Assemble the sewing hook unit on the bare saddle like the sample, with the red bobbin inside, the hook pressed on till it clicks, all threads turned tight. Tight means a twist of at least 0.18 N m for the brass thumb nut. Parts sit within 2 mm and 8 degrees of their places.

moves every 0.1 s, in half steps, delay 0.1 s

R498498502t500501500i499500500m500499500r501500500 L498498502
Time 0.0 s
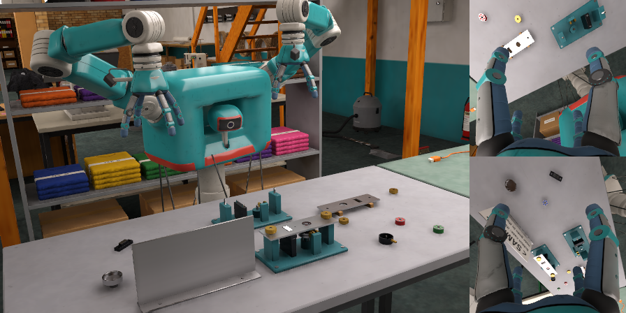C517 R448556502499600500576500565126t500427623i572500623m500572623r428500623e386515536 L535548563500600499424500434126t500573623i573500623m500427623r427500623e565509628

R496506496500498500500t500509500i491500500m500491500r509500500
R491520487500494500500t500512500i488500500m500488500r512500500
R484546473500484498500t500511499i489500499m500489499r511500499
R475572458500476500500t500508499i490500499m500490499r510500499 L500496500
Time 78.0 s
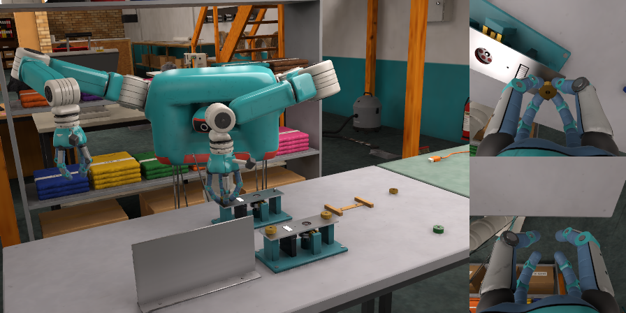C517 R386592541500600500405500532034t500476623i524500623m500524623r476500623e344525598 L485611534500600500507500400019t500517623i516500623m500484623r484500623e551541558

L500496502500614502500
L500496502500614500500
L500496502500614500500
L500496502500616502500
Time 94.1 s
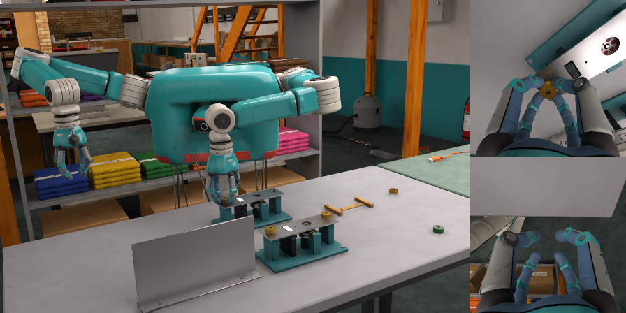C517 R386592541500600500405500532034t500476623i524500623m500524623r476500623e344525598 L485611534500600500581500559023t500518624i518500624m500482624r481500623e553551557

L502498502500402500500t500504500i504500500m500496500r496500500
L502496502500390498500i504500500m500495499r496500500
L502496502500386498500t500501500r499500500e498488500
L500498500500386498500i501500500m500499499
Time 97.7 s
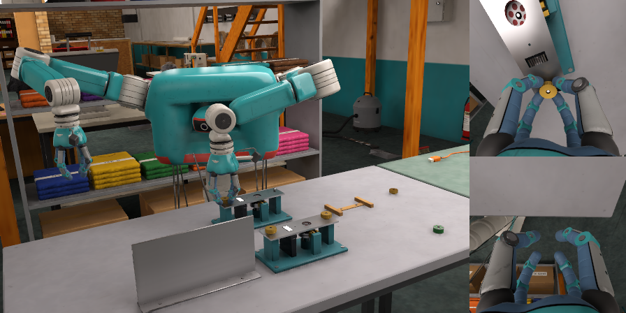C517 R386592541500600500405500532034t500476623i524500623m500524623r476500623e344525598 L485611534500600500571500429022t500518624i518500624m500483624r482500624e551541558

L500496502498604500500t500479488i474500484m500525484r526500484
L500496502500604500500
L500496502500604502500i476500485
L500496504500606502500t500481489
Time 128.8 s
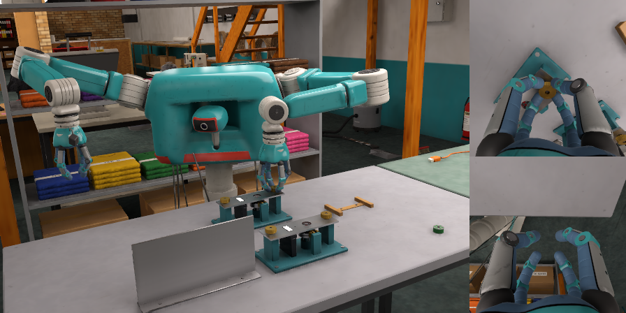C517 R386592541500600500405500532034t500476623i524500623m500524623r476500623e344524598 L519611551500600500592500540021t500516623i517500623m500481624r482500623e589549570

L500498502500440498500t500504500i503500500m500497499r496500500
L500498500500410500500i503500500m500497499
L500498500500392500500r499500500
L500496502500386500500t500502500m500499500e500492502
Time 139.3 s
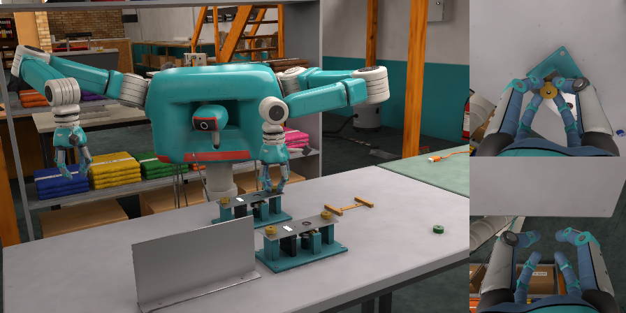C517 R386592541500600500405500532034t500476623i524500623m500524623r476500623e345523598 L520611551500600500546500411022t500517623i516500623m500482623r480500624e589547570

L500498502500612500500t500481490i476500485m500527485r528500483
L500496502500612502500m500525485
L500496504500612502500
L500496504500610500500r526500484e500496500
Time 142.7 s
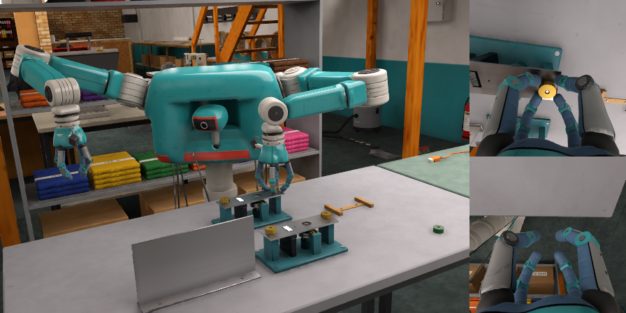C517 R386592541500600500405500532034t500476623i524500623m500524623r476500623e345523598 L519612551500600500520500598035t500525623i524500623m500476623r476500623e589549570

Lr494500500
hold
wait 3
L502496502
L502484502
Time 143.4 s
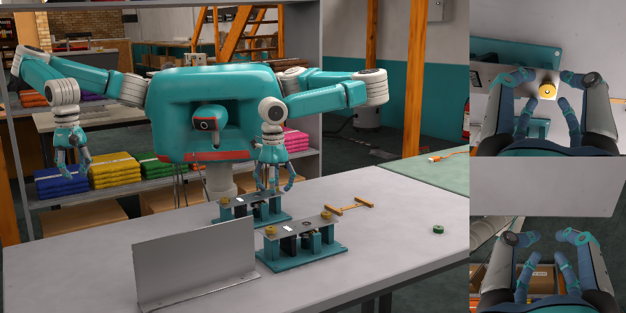C517 R386592541500600500405500532034t500476623i524500623m500524623r476500623e345523598 L519611551500600500520500598050t500532623i532500623m500468624r468500623e589549570

L504470502
L515450509
L531432518
L546420526
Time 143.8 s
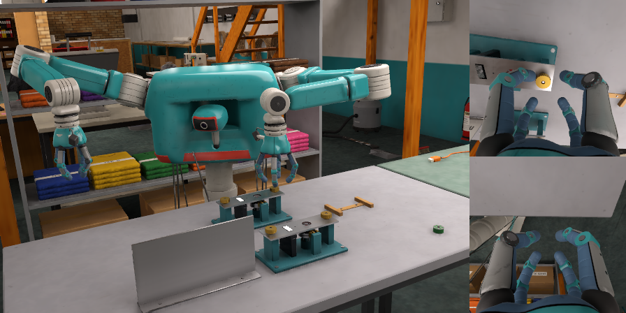C517 R386592541500600500405500532034t500476623i524500623m500524623r476500623e345523598 L522604552500600500520500598050t500532623i532500623m500468624r468500623e590545571

L558414533
L559420535
L556430532
L542446523
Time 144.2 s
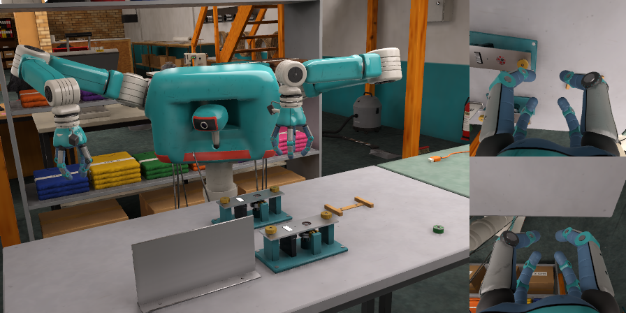C517 R386592541500600500405500532034t500476623i524500623m500524623r476500623e345523598 L534587559500600500520500598050t500532623i532500623m500468624r468500623e601536582

L529462516
L513480509
hold
hold
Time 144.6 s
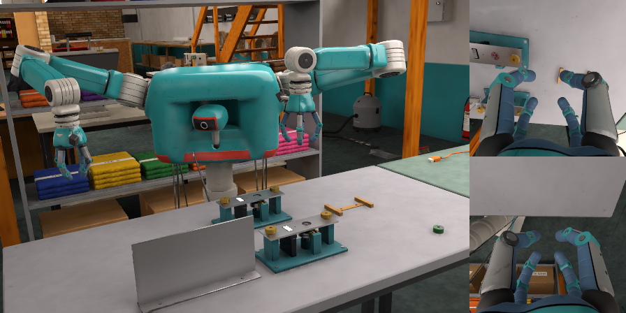C517 R386592541500600500405500532034t500476623i524500623m500524623r476500623e345523598 L539580562500600500520500598050t500532623i532500623m500468624r468500623e606532589

L500498500
hold
hold
hold
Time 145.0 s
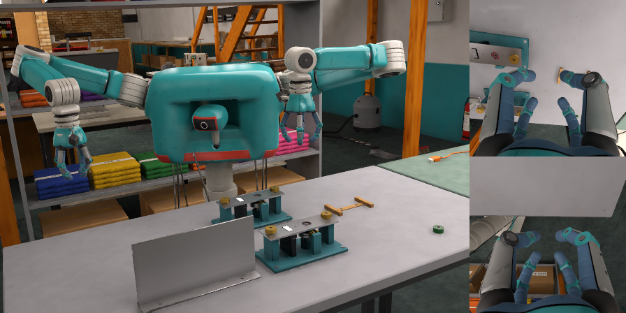C517 R386592541500600500405500532034t500476623i524500623m500524623r476500623e345523598 L539580562500600500520500598050t500532623i532500623m500468624r468500623e606532589

L500498502
hold
hold
hold
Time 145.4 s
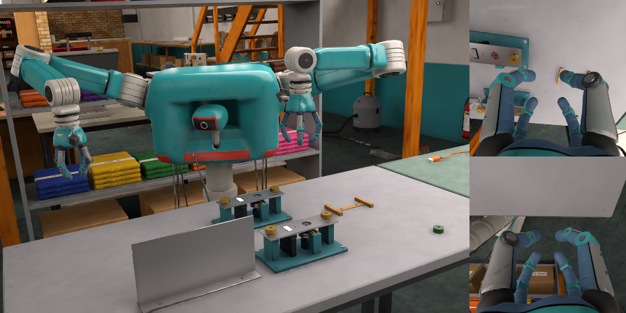C517 R386592541500600500405500532034t500476623i524500623m500524623r476500623e345523598 L539580562500600500520500598050t500532623i532500623m500468624r468500623e606532589

done
